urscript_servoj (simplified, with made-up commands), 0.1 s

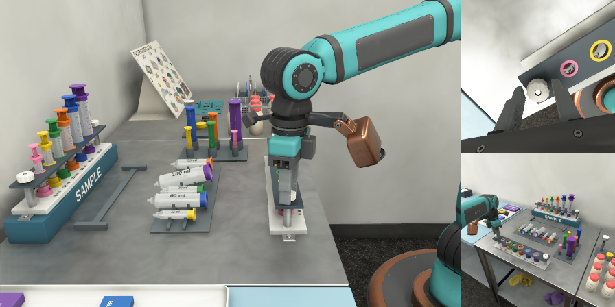R joints -3 -3 104 0 78 -135, 626 32 85, 1 0 -100, -66 -75 0, 38. Camera 941 641 430, -29 -88 -36, -94 33 -4
servoj([-0.0567, -0.0497, 1.8223, -0.0027, 1.3578, -2.3574])
rq_move(166)

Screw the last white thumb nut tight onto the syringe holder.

servoj([-0.0568, -0.0500, 1.8226, -0.0036, 1.3603, -2.3678])
